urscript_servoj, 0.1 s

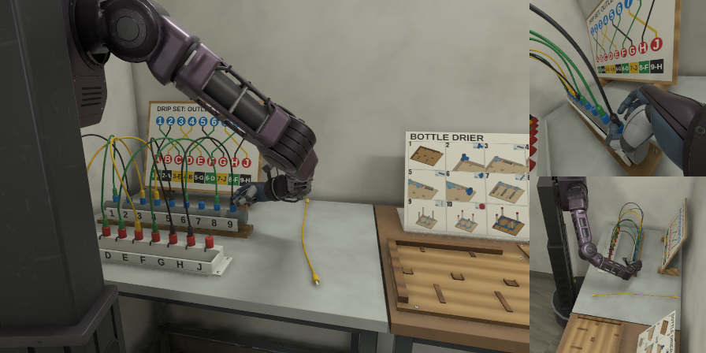R joints 7 53 -28 65 141 -59 -41, 400 -269 93, -16 87 -47, 98 19 1, 12, tips 14 22 91, 14 56 92, 6 37 63, -8 34 55, -18 33 49. Torso joints 792. Base. Camera -514 -352 420, 96 -1 -27, -1 -100 -1
servoj([0.1141, 0.9178, -0.4838, 1.1335, 2.4663, -1.0261, -0.7084])
rq_move(218)
set_thumb([0.014, 0.022, 0.091])
set_index([0.014, 0.056, 0.092])
set_middle([0.006, 0.037, 0.063])
set_ring([-0.008, 0.034, 0.055])
set_little([-0.018, 0.033, 0.049])
set_torso([0.792])
set_base([0.000, 0.000, 0.0000])

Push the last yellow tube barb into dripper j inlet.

servoj([0.1050, 0.9802, -0.4566, 1.1547, 2.4777, -1.0366, -0.6716])
set_thumb([0.015, 0.022, 0.091])
set_index([0.014, 0.057, 0.092])
set_little([-0.018, 0.032, 0.050])
set_base([0.000, 0.000, 0.0002])
